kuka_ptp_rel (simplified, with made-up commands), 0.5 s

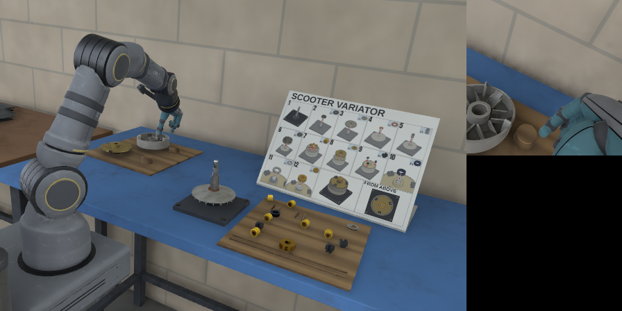R joints 23 19 34 96 -7 28 27, 577 105 98, 4 35 -94, 99 -14 -1, 27, tips 13 12 104, 13 66 106, 6 36 63. Torso joints 443. Base. Camera -437 -614 456, 86 40 -32, 45 -89 9

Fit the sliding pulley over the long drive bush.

PTP_REL {A1 -12.42, A2 11.44, A3 -5.26, A4 -14.54, A5 -7.16, A6 3.21, A7 7.01}
GRIP(27.0)
